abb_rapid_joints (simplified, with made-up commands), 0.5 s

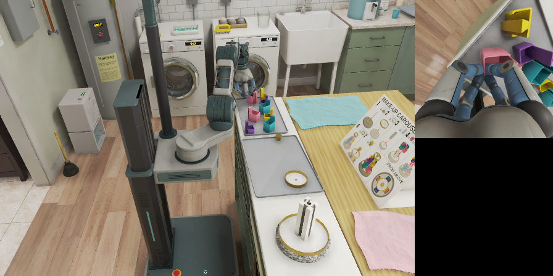R joints -34 -44 47 66 27 71 141, 367 530 58, 12 -12 -98, 2 -99 12, 5, tips 0 -12 157, 13 0 157, 0 12 157, -9 0 157. Torso joints 583. Base. Camera 147 -1126 961, -1 81 -59, 100 -3 -5
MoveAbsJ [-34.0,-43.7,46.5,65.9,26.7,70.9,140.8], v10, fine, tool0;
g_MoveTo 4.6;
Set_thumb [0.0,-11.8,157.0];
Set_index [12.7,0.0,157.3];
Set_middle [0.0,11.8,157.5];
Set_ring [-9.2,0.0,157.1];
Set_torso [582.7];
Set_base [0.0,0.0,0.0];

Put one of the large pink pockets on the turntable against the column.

MoveAbsJ [-26.5,-52.1,33.5,78.6,27.2,71.3,141.3], v150, fine, tool0;
g_MoveTo 0.0;
Set_thumb [0.0,-0.4,151.1];
Set_index [-5.9,0.0,147.0];
Set_middle [0.0,-6.9,146.8];
Set_ring [7.9,0.0,146.8];
